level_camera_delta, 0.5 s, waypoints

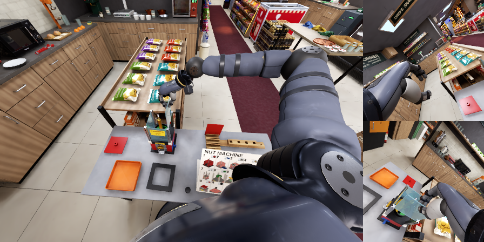R -68 417 424, -8 100 1, -99 -8 8, 0, tips 15 39 124, 23 53 125, 7 52 126, -10 43 56, -22 42 51. L -514 263 124, -1 82 57, 2 57 -82, 35, tips 15 -22 124, 24 -71 125, 7 -71 125, -10 -40 66, -22 -39 59. Base. Head -27 52. Camera 824, 0 79 61, 100 0 0

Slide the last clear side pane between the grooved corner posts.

R501517501500491500500t500504499i500499500m499498499r500499503l500499502 L500500500500499500499t500500500i500501500m500500500l500500499 B500500500
